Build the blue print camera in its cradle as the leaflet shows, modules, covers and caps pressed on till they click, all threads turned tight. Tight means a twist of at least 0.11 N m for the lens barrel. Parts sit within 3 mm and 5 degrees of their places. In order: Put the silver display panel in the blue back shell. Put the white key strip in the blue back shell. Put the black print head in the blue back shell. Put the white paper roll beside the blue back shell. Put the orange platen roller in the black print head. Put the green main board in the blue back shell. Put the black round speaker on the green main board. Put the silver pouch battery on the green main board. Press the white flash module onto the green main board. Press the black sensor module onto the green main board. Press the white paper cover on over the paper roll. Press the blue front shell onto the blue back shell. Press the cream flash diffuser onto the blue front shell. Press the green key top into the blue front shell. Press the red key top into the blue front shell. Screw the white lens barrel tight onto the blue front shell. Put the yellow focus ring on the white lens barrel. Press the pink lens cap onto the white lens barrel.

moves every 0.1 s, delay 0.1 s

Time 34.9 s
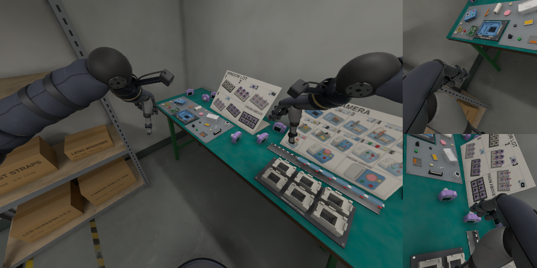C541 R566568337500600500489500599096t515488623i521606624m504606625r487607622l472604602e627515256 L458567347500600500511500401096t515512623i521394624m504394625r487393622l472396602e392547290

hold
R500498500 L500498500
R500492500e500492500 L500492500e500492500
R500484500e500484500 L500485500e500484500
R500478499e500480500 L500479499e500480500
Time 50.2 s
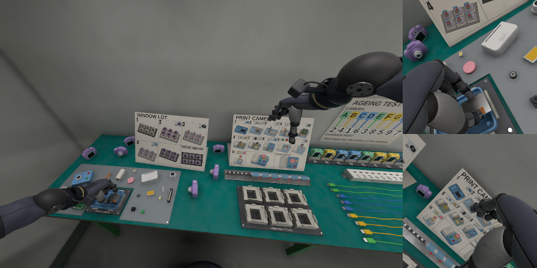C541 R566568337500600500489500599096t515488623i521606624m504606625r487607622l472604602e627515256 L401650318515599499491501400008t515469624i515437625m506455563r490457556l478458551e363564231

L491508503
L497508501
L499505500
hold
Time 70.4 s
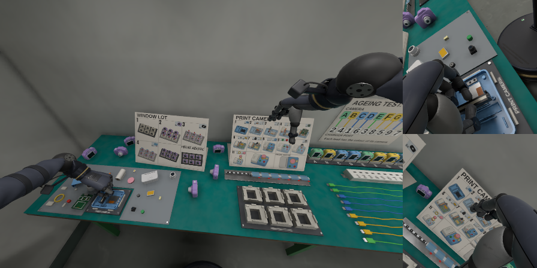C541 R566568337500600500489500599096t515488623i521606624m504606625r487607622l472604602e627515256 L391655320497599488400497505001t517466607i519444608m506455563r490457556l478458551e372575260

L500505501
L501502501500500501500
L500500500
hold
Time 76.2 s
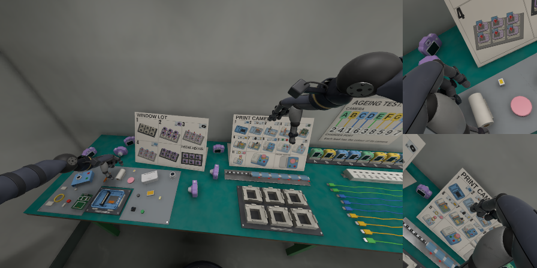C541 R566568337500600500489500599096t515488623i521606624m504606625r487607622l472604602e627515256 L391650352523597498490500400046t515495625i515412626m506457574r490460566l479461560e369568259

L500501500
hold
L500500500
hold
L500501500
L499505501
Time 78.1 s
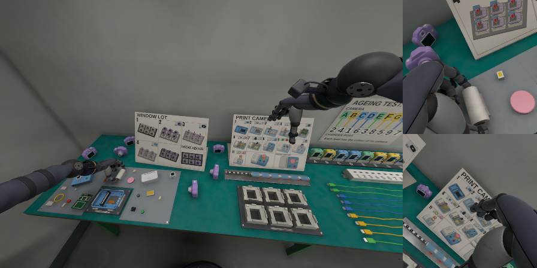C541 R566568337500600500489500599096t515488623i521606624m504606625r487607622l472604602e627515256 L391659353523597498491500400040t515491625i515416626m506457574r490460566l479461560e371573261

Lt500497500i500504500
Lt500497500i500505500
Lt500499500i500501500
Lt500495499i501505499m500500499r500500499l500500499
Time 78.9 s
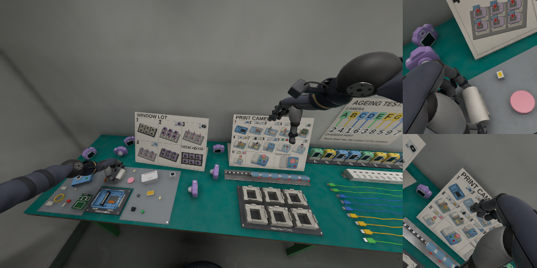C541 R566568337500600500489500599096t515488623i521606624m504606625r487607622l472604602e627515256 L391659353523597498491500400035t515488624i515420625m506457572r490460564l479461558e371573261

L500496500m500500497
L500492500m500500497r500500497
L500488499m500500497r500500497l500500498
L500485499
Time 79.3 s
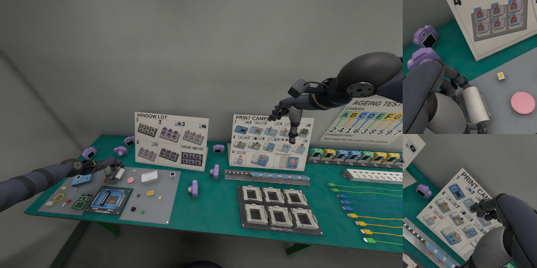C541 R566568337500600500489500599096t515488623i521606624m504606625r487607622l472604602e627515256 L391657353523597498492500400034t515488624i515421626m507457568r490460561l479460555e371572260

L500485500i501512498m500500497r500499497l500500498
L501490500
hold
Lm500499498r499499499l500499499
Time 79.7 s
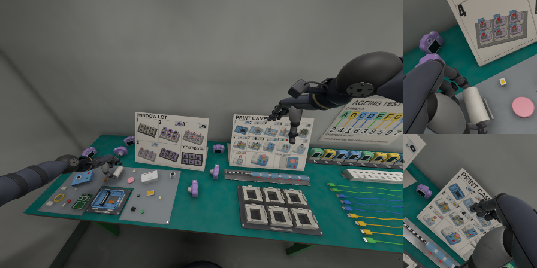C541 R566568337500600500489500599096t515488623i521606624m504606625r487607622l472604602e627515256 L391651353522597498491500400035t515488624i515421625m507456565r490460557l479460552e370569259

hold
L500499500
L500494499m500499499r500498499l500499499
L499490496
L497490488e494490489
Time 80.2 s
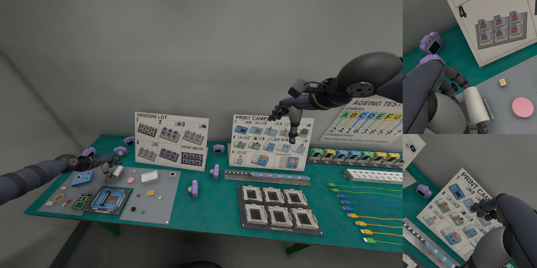C541 R566568337500600500489500599096t515488623i521606624m504606625r487607622l472604602e627515256 L391650353523597498491500400035t515488624i515421625m507455563r490458556l478459551e369569258

L493492478
L490495467
L488499457
L488500454
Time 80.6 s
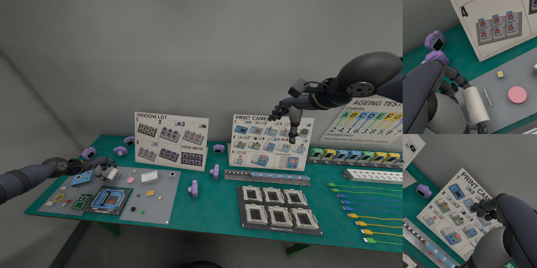C541 R566568337500600500489500599096t515488623i521606624m504606625r487607622l472604602e627515256 L388647343522597498491500400035t515488624i515421625m507455562r490457556l478458551e366565249

L488500456
L491504465
L494508476
L497510488
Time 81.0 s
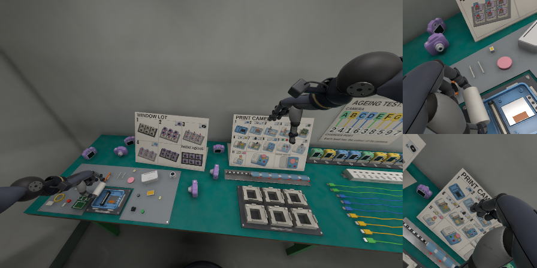C541 R566568337500600500489500599096t515488623i521606624m504606625r487607622l472604602e627515256 L383647325522597498492500400035t515488624i515421625m507455562r490457556l478458551e363562233

L498510496
L499506499
hold
hold
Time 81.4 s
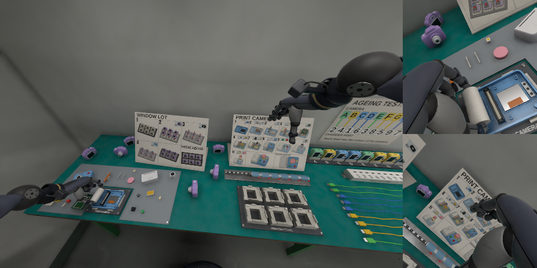C541 R566568337500600500489500599096t515488623i521606624m504606625r487607622l472604602e627515256 L382651321523597498491500400035t515488624i515421625m507455562r490457556l478458551e363562231

hold
L500500500
L500503500
L501508500
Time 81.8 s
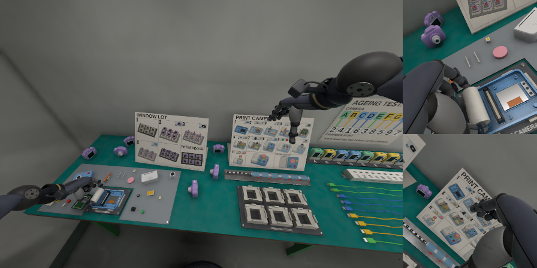C541 R566568337500600500489500599096t515488623i521606624m504606625r487607622l472604602e627515256 L382651321523597498491500400035t515488624i515421625m507455562r490457556l478458551e363562232

L501510501
L500510501
L500508500
L501505500
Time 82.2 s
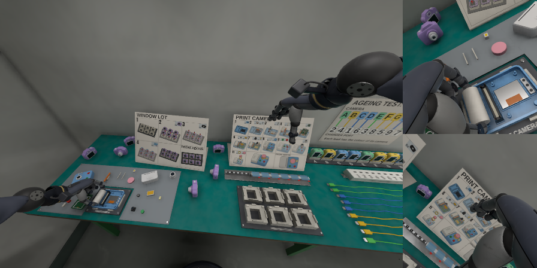C541 R566568337500600500489500599096t515488623i521606624m504606625r487607622l472604602e627515256 L382656321523597498491500400035t515488624i515421625m507455562r490457556l478458551e363563233

L500503500
hold
hold
hold
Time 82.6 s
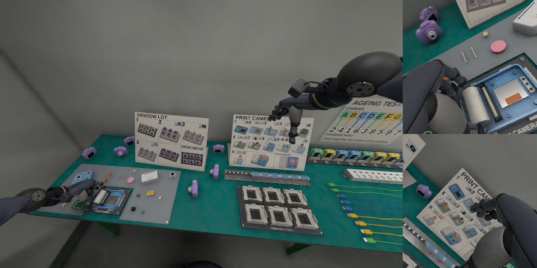C541 R566568337500600500489500599096t515488623i521606624m504606625r487607622l472604602e627515256 L382656322523597498491500400035t515488624i515421625m507455562r490457556l478458551e363564234

L500500500t501494500i500506500
Lt500499500i500500501
L500499500t500502500i500498500
Lt500503500i500498500
L500500500t500504500i500497499
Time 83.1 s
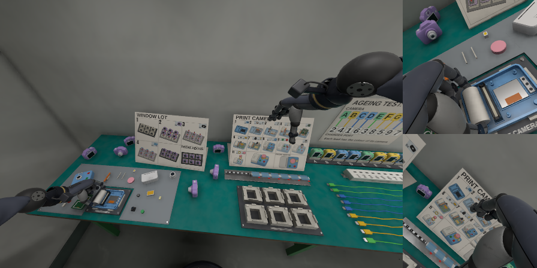C541 R566568337500600500489500599096t515488623i521606624m504606625r487607622l472604602e627515256 L382656322523597498491500400037t516489624i515419626m507455562r490457556l478458551e363564234

Lt500505500i500494500m500501503r500501502l500501501
L500496500i500493500m500501506r500503503l501503503
L500491499t499504500i500497500r500502506l500501504
L500486500t499500500m500500506r500501504l500501503
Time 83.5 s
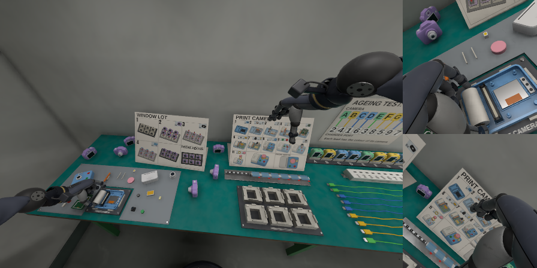C541 R566568337500600500489500599096t515488623i521606624m504606625r487607622l472604602e627515256 L382656322523597498491500400044t515494624i515414626m507456565r490458557l478459552e363564234

L500484501t500502500i500497500m500500506r500500503l500499504
L500487501r500500502l501501504
L500490503m500501503r500500502l501501504
L497492511t500501500r500500502
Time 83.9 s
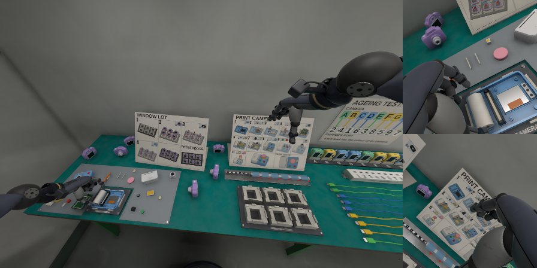C541 R566568337500600500489500599096t515488623i521606624m504606625r487607622l472604602e627515256 L382650322522597498491500400047t515496624i515411625m507456573r490460562l478460557e363562231

L494495519r500500502e501501514
L493498529r500500502e503504526
L490500538r500500502e505507533
L490500541
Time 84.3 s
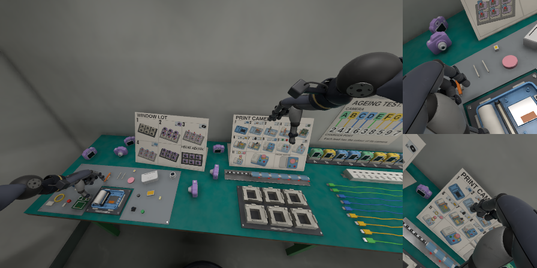C541 R566568337500600500489500599096t515488623i521606624m504606625r487607622l472604602e627515256 L380648330523597498491500400048t515496624i515410625m507457574r490460565l479461559e363563238

L490500538
L492505529
L494510520
L496511511
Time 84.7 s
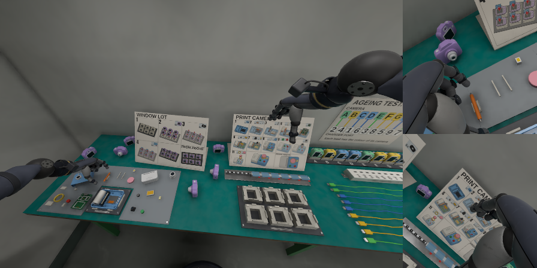C541 R566567337500600500489500599096t515488623i521606624m504606625r487607622l472604602e627514255 L376648346523597498491500400048t515496624i515410625m507457574r490460566l479461559e367567252

L499510505
L500507501
hold
hold
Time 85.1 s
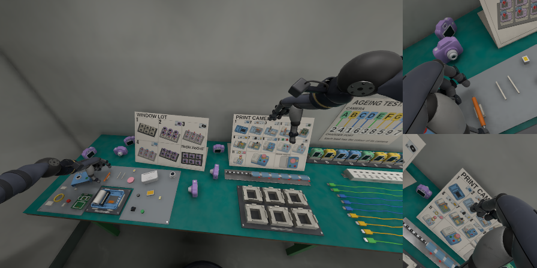C541 R566567337500600500489500599096t515488623i521606624m504606625r487607622l472604602e627514256 L375652349523597498491500400048t515496624i515410625m507457574r490460566l479461559e369570256

hold
L499505500
L498510501
L498512501
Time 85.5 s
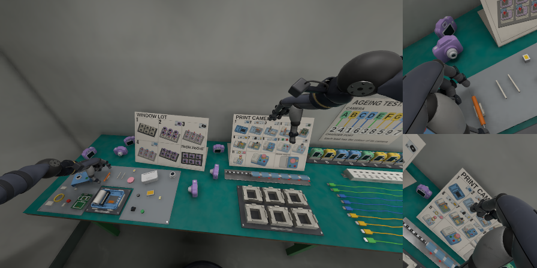C541 R566567337500600500489500599096t515488623i521606624m504606625r487607622l472604602e627514256 L374654349523597498491500400048t515496624i515410625m507457574r490460566l479461559e369571256

L499512500
L500511499
L500508500501500501500
L500505500
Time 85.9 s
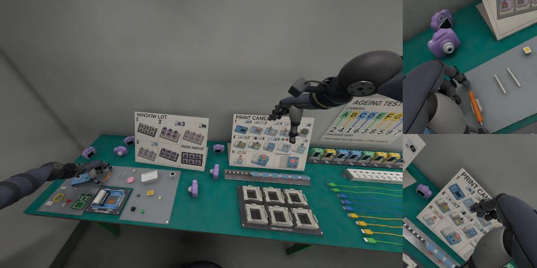C541 R566567337500600500489500599096t515488623i521606624m504606625r487607622l472604602e627514256 L374659349522597498491500400048t515496624i515410625m507457574r490460566l479461559e370574258

L500501500500500500500
L500500500
Lt500496500i500504500
hold
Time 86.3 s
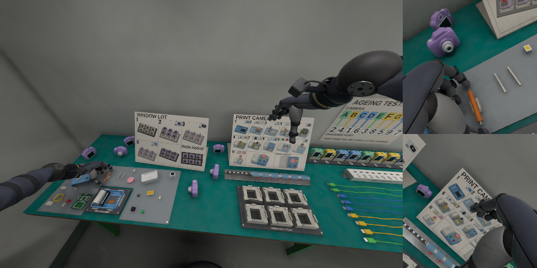C541 R566567337500600500489500599096t515488623i521606624m504606625r487607622l472604602e627514256 L374660349522598498491500400048t515496624i515410625m507457574r490460566l479461559e371575258

Lt500496500i500505500
Lt500496500i500505500
Lt500496500i500505500
Lt500496500i500505500
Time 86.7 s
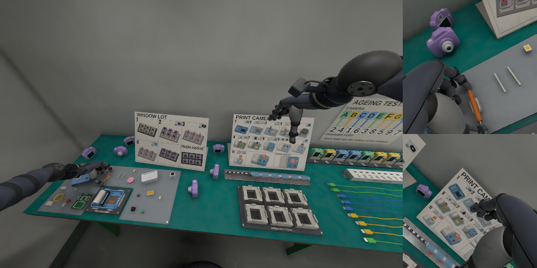C541 R566567337500600500489500599096t515488623i521606624m504606625r487607622l472604602e627514256 L374660349522598498491500400040t515492624i515416625m507457574r490460566l479461559e371575258

Lt500499500i500502500
Lt500494500i500506500m500500498r500500498l500500499
Lt501492500i501508500m500500497r500500497l501500497
L500498500m500500497
L500496500t501491499i501509499m500500497r500500497
L500492500t500491499m500500497r500500497l501500497
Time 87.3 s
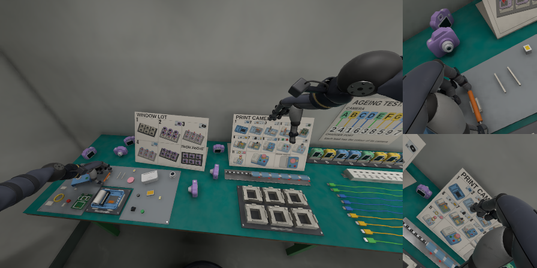C541 R566567337500600500489500599096t515488623i521606624m504606625r487607622l472604602e627514256 L374659349522598498491500400039t515491625i515418626m507457571r490460563l479461557e371575258

L500488500m500500497
L500485500t500491500m500500497r500500497
L501485500m500500497r500500497l500500498e497488498
L500490500
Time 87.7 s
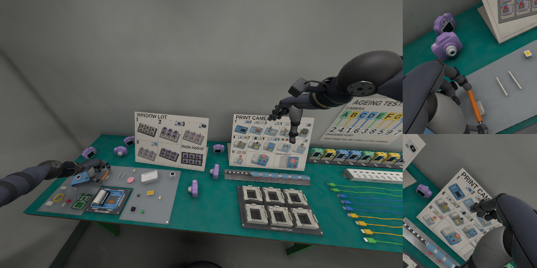C541 R566567337500600500489500599096t515488623i521606624m504606625r487607622l472604602e627514256 L374655349522598498491500400038t515491624i515418625m507457568r490460560l480461554e369572256

Lm500500497r500499498l500499498
R500500500 L500500500
hold
L500498500m500499499r499499499l500499499
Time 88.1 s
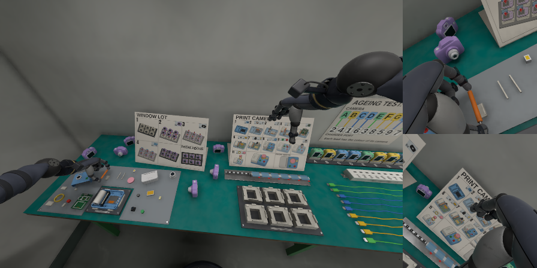C541 R566568337500600500489500599096t515488623i521606624m504606625r487607622l472604602e627515256 L374652349522598498491500400039t515491624i515418625m507457564r491459558l479460552e369570256

L501493499
L502488496
L505486489m500499499r500499499l500499499
L510488480
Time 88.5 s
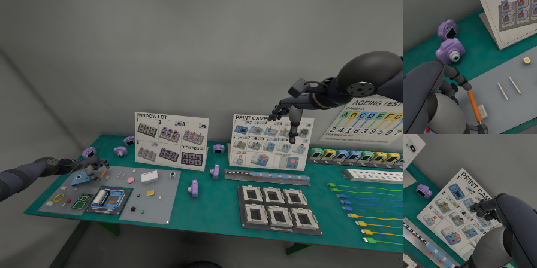C541 R566568337500600500489500599096t515488623i521606624m504606625r487607622l472604602e627515256 L374650349522598498491500400039t515491624i515418625m507456563r490459557l479459551e368568255

L515493470
L519498462
L520500458
L520501460
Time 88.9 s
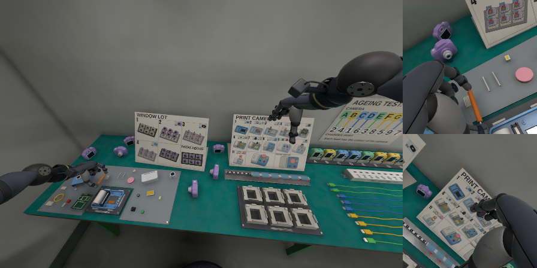C541 R566568337500600500489500599096t515488623i521606624m504606625r487607622l472604602e627515256 L381646336522598499491501400039t515491624i515418625m507455562r490458556l478458551e364563243

L516506469
L511512478
L506514489
L503513496
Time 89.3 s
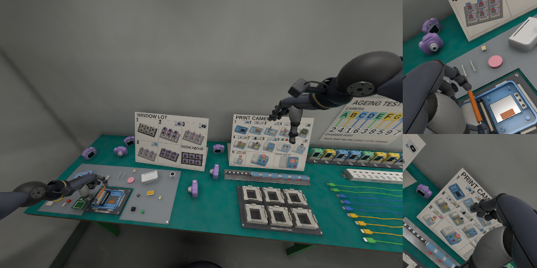C541 R566568337500600500489500599096t515488623i521606624m504606625r487607622l472604602e627515256 L387649322522598499491501400039t515491624i515418625m507455562r490458556l478458551e362561232

L501508499
R500500500 L499502499
hold
hold
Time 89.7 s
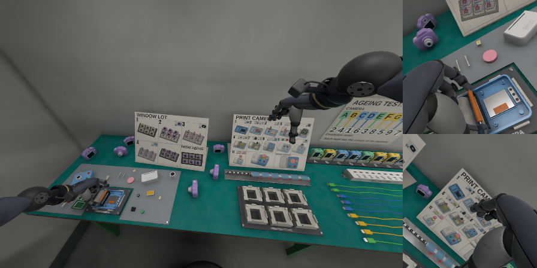C541 R566568337500600500489500599096t515488623i521606624m504606625r487607622l472604602e627515256 L388653321522598498491500400039t515491624i515418625m507455562r490458556l478458551e363562232

L500504500
L501507501
L501507501
L500506500
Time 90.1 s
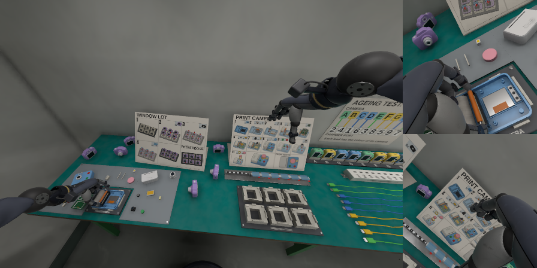C541 R566568337500600500489500599096t515488623i521606624m504606625r487607622l472604602e627515256 L388654321522598498491500400039t515491624i515418625m507455562r490458556l478458551e363562233

L500504499
L500503500
hold
hold
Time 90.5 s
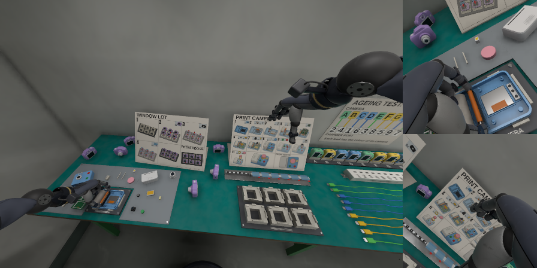C541 R566568337500600500489500599096t515488623i521606624m504606625r487607622l472604602e627515256 L388656321522598498491500400039t515491624i515418625m507455562r490458556l478458551e363563234

hold
Lt500495500i500504500
Lt499500500i500500501
Lt500502500i500498500
Lt500503500i500498500
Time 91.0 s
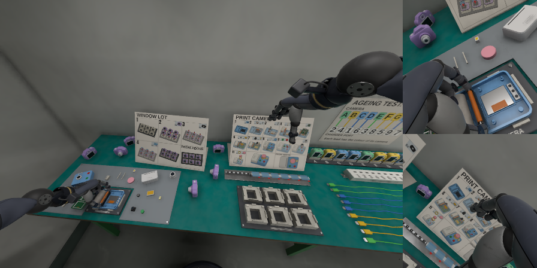C541 R566568337500600500489500599096t515488623i521606624m504606625r487607622l472604602e627515256 L388656321522598498491500400040t515491624i515417626m507455562r490458556l478458551e363563235

Lt500504500i500497499
Lt500504500i500497500
Li500497500m500500501
Lt500500499i500497500m500501505r500502503l500501501
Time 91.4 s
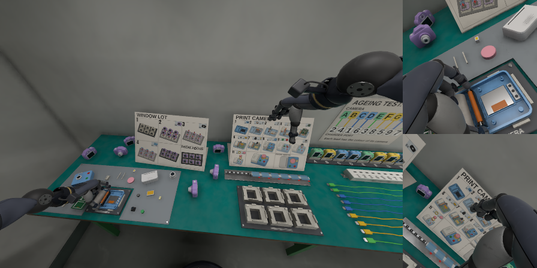C541 R566568337500600500489500599096t515488623i521606624m504606625r487607622l472604602e627515256 L388656321522598498491500400046t515495624i515414625m507455562r490458556l478458551e363563234

L500497500t500499500m500501506r500502506l500502505
L500493500i500499500m500500506r500501505l500502504
L500489500m500500506r500500503l501501506
L500485500m500500505r500500502
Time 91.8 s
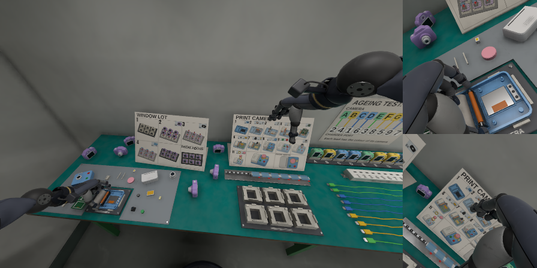C541 R566568337500600500489500599096t515488623i521606624m504606625r487607622l472604602e627514256 L388655321522598498491500400047t515495624i515412625m507456568r490460561l478460554e363563234

L500487499m500501504r500500502l501500504
Lr500500502l500500502
Lr500500502
L501500501m500500501r500500502
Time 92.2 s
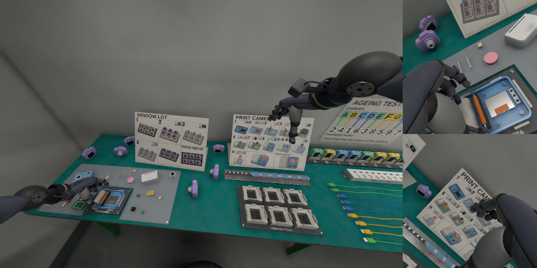C541 R566568337500600500489500599096t515488623i521606624m504606625r487607622l472604602e627515256 L388650321522598498491500400046t515495624i515412625m507457573r490460563l479461559e362561231

Lr500500502l500500501
hold
Li500499500
Lt500504500i500495500
Lt500510500i500489500
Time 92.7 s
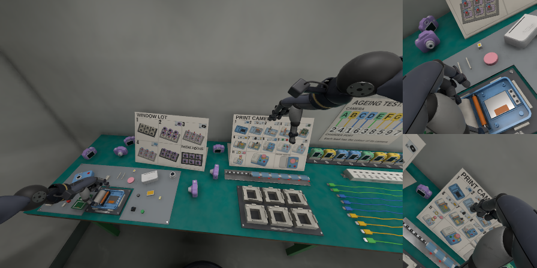C541 R566568337500600500489500599096t515488623i521606624m504606625r487607622l472604602e627515256 L388650321522598498491500400046t515495624i515411625m507457574r490460566l478461560e363561232

Lt500515499i500486499
Lt500513498i500488498
hold
hold
